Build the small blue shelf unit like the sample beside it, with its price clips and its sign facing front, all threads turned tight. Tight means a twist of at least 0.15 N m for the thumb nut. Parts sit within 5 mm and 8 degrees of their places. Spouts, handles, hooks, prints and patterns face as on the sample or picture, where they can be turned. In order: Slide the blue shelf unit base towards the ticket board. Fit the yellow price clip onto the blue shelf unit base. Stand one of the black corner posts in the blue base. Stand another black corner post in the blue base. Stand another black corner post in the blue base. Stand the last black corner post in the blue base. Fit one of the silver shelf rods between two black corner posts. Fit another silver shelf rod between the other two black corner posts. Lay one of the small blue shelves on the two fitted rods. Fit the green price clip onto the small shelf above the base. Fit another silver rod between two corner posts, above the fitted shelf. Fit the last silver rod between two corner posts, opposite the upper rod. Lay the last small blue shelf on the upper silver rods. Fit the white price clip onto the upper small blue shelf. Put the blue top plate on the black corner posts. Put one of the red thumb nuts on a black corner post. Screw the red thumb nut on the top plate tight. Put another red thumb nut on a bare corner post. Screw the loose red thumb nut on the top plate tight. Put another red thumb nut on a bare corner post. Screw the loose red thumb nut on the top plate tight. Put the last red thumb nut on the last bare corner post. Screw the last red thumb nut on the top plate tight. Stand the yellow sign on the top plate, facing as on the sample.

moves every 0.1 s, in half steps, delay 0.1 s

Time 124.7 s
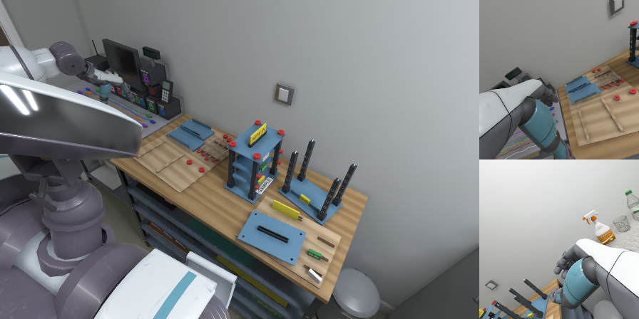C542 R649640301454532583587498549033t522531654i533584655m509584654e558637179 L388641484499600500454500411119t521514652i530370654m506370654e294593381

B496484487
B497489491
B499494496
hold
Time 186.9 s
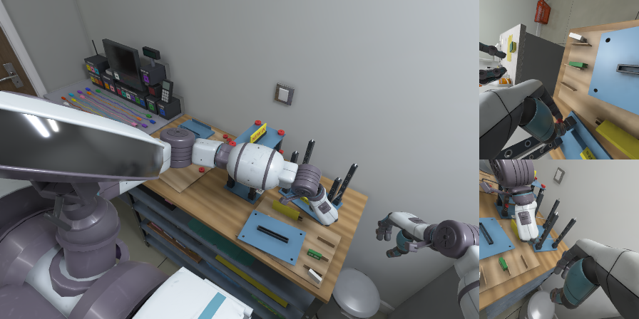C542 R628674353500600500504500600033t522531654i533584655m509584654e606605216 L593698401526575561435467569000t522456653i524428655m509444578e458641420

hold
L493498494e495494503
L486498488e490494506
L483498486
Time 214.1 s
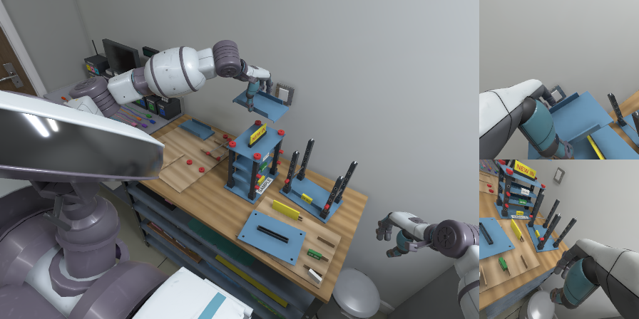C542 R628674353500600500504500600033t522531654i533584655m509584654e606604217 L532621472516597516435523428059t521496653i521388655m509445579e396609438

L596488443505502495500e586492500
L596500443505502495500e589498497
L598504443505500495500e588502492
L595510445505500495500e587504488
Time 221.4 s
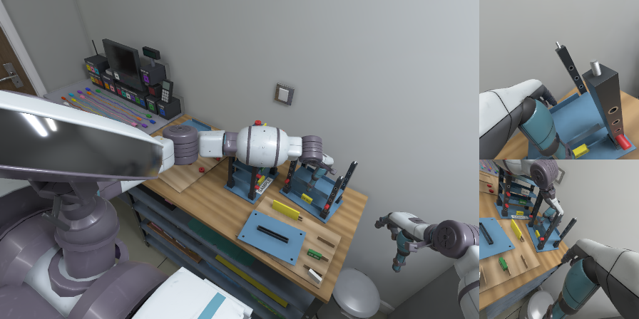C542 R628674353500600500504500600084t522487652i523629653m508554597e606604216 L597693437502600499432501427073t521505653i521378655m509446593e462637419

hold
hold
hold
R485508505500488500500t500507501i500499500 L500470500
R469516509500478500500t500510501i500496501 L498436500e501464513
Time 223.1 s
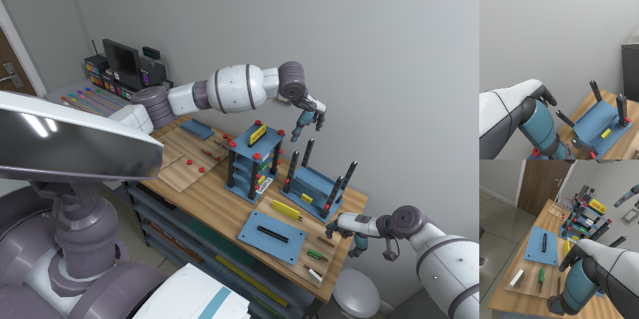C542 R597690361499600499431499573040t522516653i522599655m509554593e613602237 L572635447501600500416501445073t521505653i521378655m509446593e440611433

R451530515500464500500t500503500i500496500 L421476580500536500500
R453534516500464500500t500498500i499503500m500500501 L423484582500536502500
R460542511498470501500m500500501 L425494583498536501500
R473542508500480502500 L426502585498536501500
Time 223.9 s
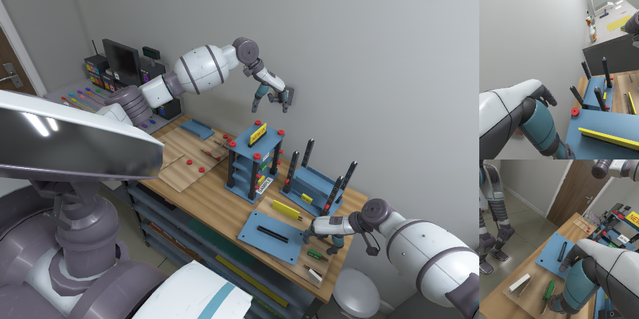C542 R584702365498600498411500545038t522518653i521598655m509554593e616605255 L540635482501600499400501495073t521505653i521378655m509446593e418614437

L469580569502522500500
L479592561502518500500
L490600551500512502500
L498598543501508502500
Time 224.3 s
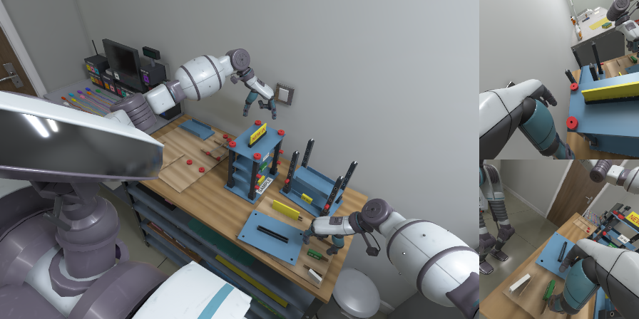C542 R584702365498600498411500546038t522518653i521598655m509554593e616604256 L534653496500600500401500511073t521505653i521378655m509446593e421621436

L505588530502504500500e533522491
L507570522502502500500
L503538513
L501516504
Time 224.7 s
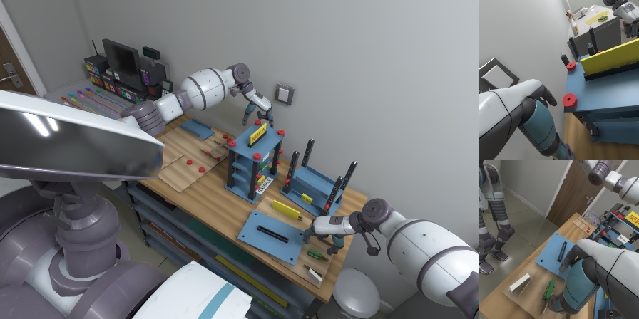C542 R584702365498600498411499546038t522518653i521598655m509554593e616604256 L535670502500600499401500514073t521505653i521378655m509446593e429626434

hold
hold
hold
hold
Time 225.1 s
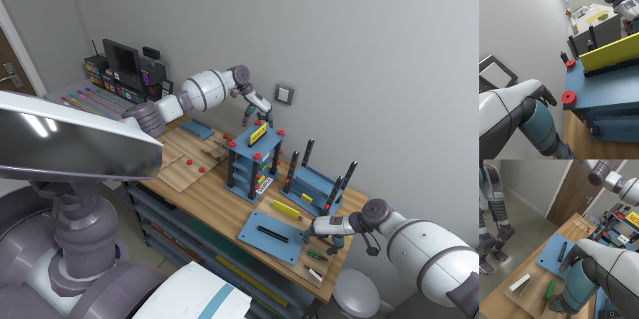C542 R584702365498600498411499546038t522518653i521598655m509554593e616604256 L535671502500600500401500514073t521505653i521378655m509446593e429626434

hold
R500518498500504500500
R501534496500508500500
R501538496
R502530499
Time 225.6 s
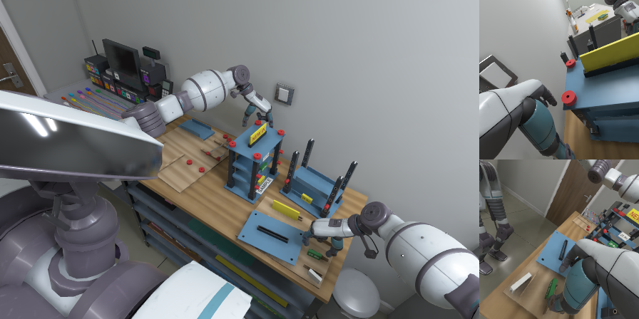C542 R584705365498600498412499548038t522518653i521598655m509554593e616605256 L534671502500600500401500514073t521505653i521378655m509446593e429626434

R500528500
R500524500
R500516500
hold
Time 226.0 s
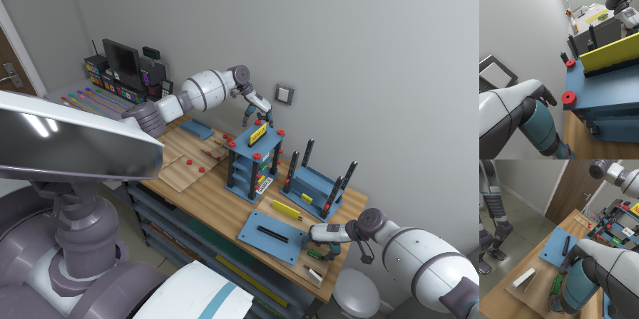C542 R584712365498600498413499549038t522518653i521598655m509554593e616607257 L535671502500600500401500514073t521505653i521378655m509446593e429626434

hold
Rt499500500
Rt499502500i500498500
Rt499505500i500495500
Ri500495500
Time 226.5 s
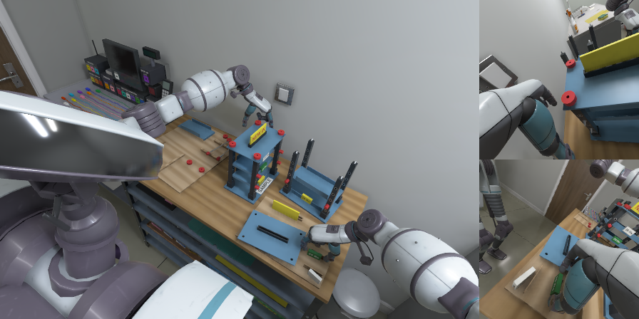C542 R584712365498600498413499549037t522519653i521597655m509554593e616608257 L535671502500600500401500514073t521505653i521378655m509446593e429626434

Rt500504500i501495500
Rt500504500i501494500
hold
Rt500503500i500495500
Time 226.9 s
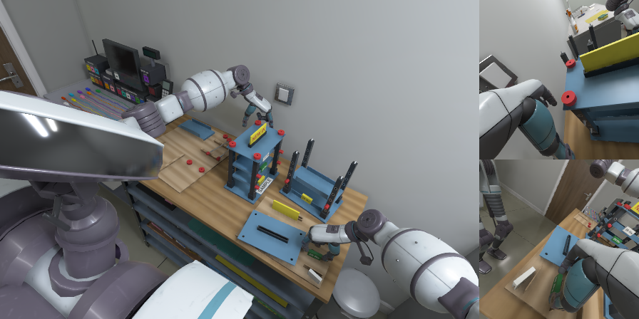C542 R584712365498600498413499549029t522524653i522591655m509554593e616608257 L535671502500600500401500514073t521505653i521378655m509446593e429626434

Rt500501500i500498500
Rt500506499i500494499m500500497
Rt500510498i501489498m500499496
R500498500t500511498
R500492500t501512498i502487497m500500496
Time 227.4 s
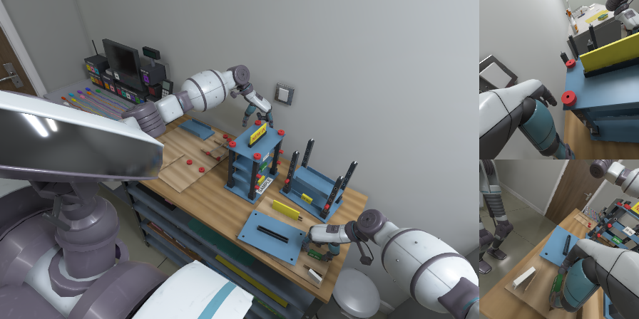C542 R584712365498600498413499549026t522525653i522589655m509554590e616608257 L535671502500600500401500514073t521505653i521378655m509446593e429626434

R500484500m500500496
R500476500i502488498m500500496
R500468500m500500496e500486492
R500464500e500482492
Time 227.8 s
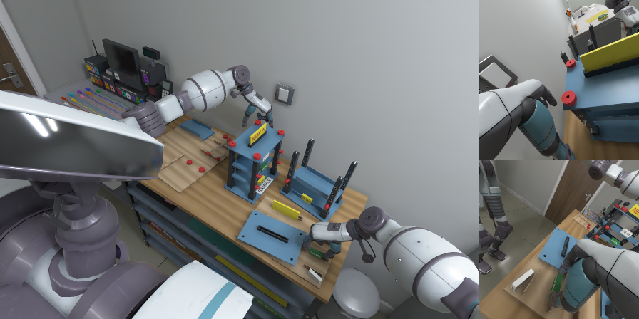C542 R584708365498600498413499549026t522525653i522588655m509554586e616607256 L535671502500600500401500514073t521505653i521378655m509446593e429626434

R500464500m500500496
R500476500
Rm500500496
hold
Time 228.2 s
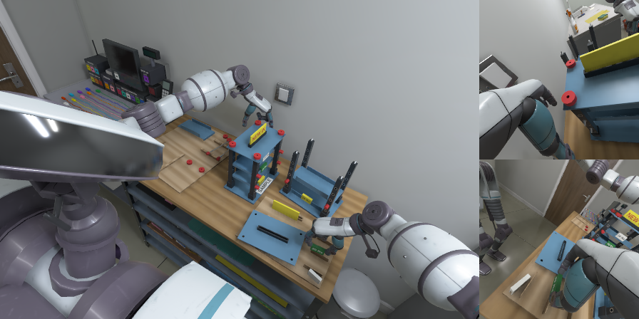C542 R584702365498600498413499549026t522525653i523588655m509554581e616604254 L534671502500600500401500514073t521505653i521378655m509446593e429626434

hold
R500500500m500502499 L500500500
hold
hold
R499466504500502500500
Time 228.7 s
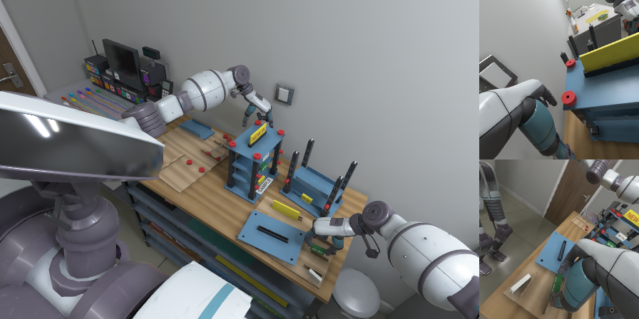C542 R584702365498600498413499549027t522525653i523588655m509556579e616604254 L535671502500600500401500514073t521505653i521378655m509446593e429626434

R502430511
R503404523500502500500e499470496
R500400533500504500500e500466510
R500400549500506500500e500464525
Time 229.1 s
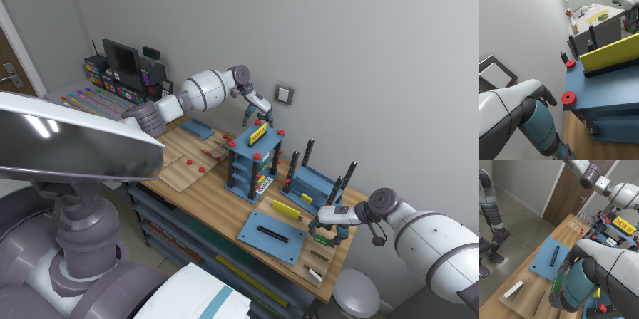C542 R584687368498600498414499550027t522525653i523588655m509556579e616601252 L535671502500600500401500514073t521505653i521378655m509446593e429626434

R504408563500508500500e501464539
R507418576500510498500
R507428584500510498500 L500502500
R505438592500512498500
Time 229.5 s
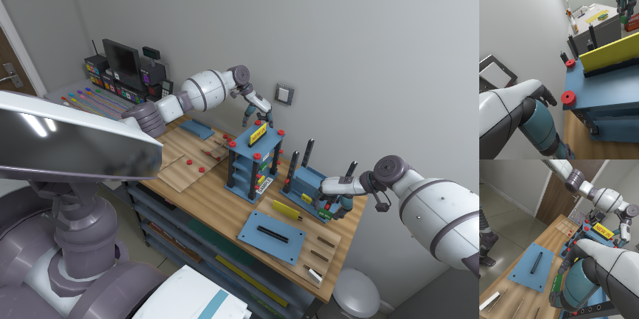C542 R585668382499600499417500556027t522525653i523588655m509556579e616593260 L535671502500600500401500514073t521505653i521378655m509446593e429626434

R505444598500512498500e494470585
R506454602500512498500e490466586
R507462607500514498500e486472591
R509476609500514498500e483484595
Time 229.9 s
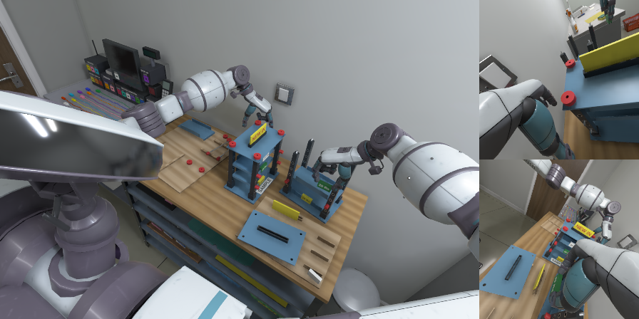C542 R587657403500600498422501563027t522525653i523588655m509556579e615587278 L535671502500600500401500514073t521505653i521378655m509446593e429626434

R507494607500514498500e480492592
R507528592503512497500e481502580
R506564571503510497500e485520562
R504598542e494544544
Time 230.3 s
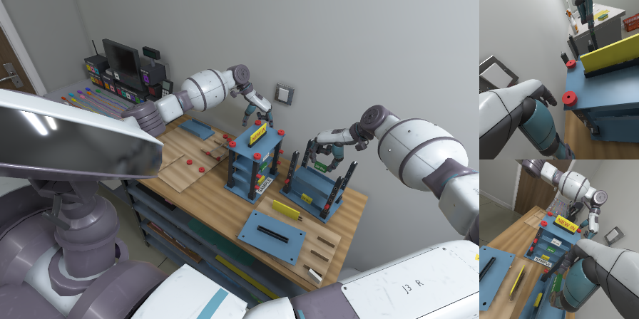C542 R588658425501600498428502570027t522525653i523588655m509556579e611585297 L534671503500600500401500514073t521505653i521378655m509446593e429626434

R503608521e498550526
R502600507e500548516
R502578500e501536506
R500546498
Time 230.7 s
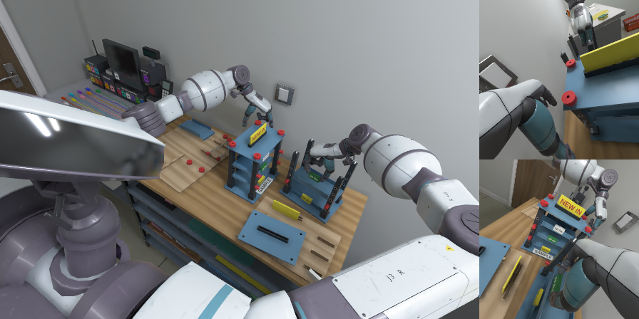C542 R588679429501600498429502571027t522525653i523588655m509556579e609594305 L535671502500600500401500514073t521505653i521378655m509446593e429626434

hold
R500500500
hold
R500502498500502500500
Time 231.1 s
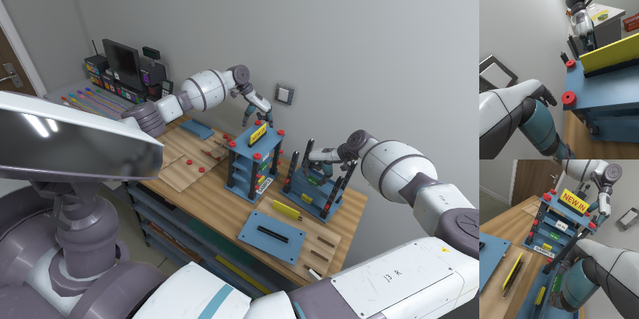C542 R588682429501600499429502571027t522525653i523588655m509556579e609597306 L534671502500600500401500514073t521505653i521378655m509446593e429626434

hold
hold
hold
R500510498
R502516499502500499500
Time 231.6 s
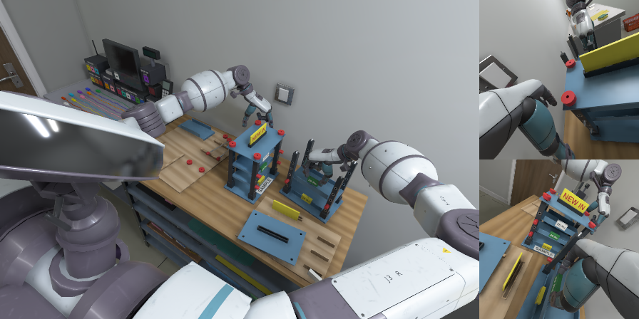C542 R588682429501600499430502571027t522525653i523588655m509556579e609597306 L535671502500600500401500514073t521505653i521378655m509446593e429626434

R502520499
R502516500
R500516500
R498516501
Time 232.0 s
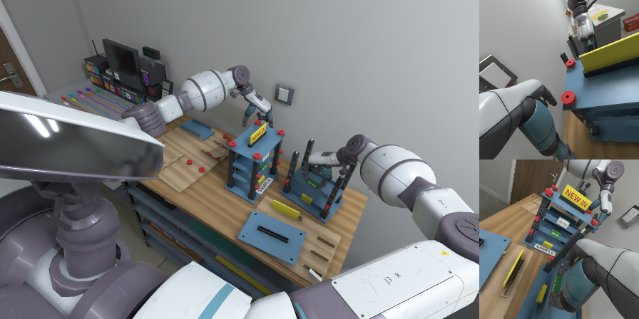C542 R589686429502600500430501572027t522525653i523588655m509556579e610599305 L535671502500600500401500514073t521505653i521378655m509446593e429626434

hold
R500510500
R502508500
hold
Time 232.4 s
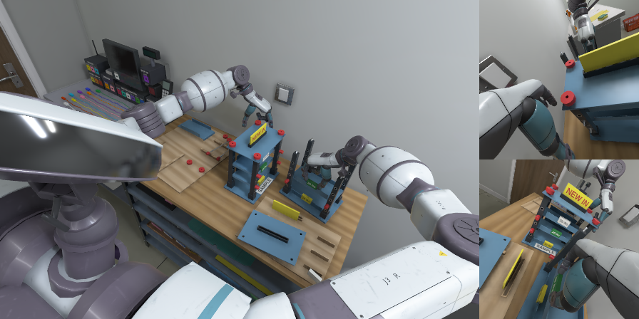C542 R588687429502600500430501572027t522525653i523588655m509556579e610600306 L534671502500600500401500514073t521505653i521378655m509446593e429627434

Rt501509499i501491499
Rt500503500i500497500
Rt500499500i500501500
hold
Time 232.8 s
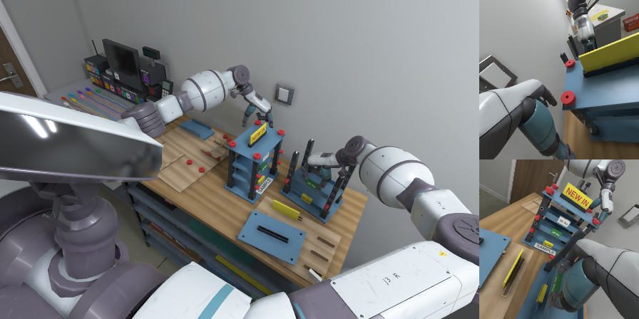C542 R589687429502600500430501572027t522525653i522589655m509556579e610600306 L534671502500600500401500514073t521505653i521378655m509446593e429627434

Rt500499500i500501500
Rt500499500
Rt500497500i500503500
hold
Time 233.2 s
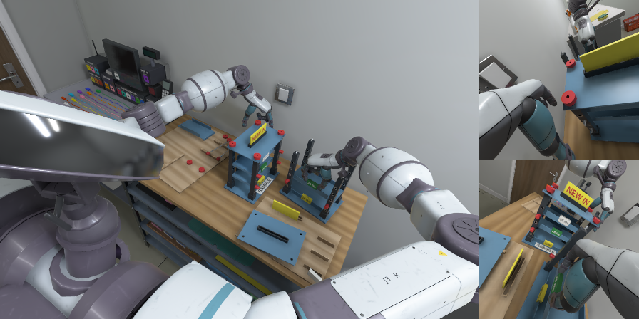C542 R589688429502600500430501571030t522523653i522591655m509556579e610600306 L535671502500600500401500514073t521505653i521378655m509446593e429626434

Rt500498500m500500501
Rt500501500i499502500m500499506
R500498500m500500507
R501486502m500500507e498486501
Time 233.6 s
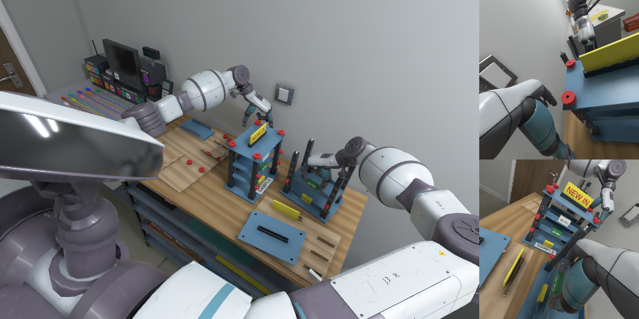C542 R589688429502600500430501572033t522521653i522593655m509556580e610600306 L535671502500600500401500514073t521505653i521378655m509446593e429626434

R503474505m500500507
R501478502m500499506
Rm500499505
Rm500500502
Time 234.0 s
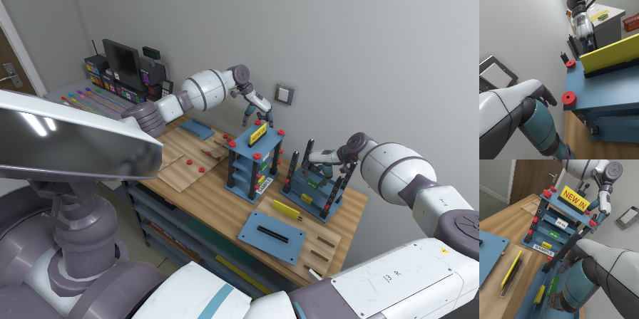C542 R589684429502600500430501571032t522522653i521594655m509555590e609598306 L534671502500600500401500514073t521505653i521378655m509446593e429626434

Rm500500502
Rt499501500i500497500
Rt500505500i501494500
Rt500508500
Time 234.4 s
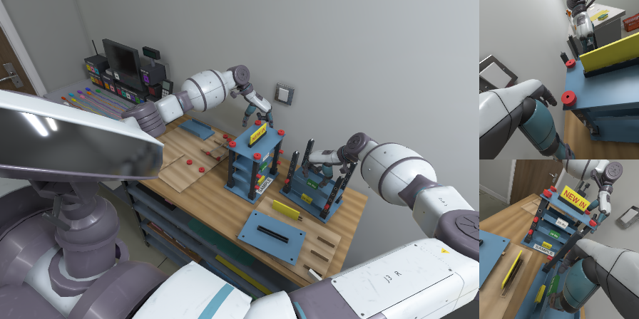C542 R589684429502600500430501572032t522522653i521594655m509554592e609598306 L535671502500600500401500514073t521505653i521378655m509446593e429626434

Rt500504500i501494500
Rt499503500i500494500
Rt499503500
hold
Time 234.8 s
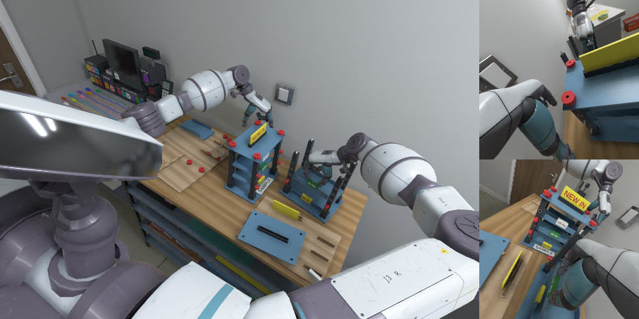C542 R589684429502600500430501571022t522528653i523586655m509554593e609598306 L534671502500600500401500514073t521505653i521378655m509446593e429626434

Rt500499500
Rt501505499i501494499m500500499
R500510500t501511498i502488497m500499496
R500520502t501514497i502486496
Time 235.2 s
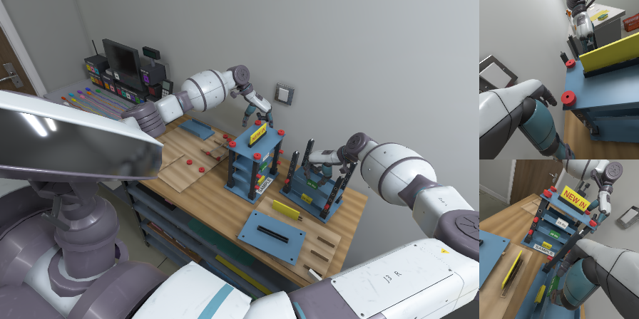C542 R589684429502600500430501572016t521531653i523581655m509554592e609598306 L534671502500600500401500514073t521505653i521378655m509446593e429626434

R500526500t500499501i499505501m500500501
R502532499i499506501
R502530499i499507501
R502528499t500498501i499507501
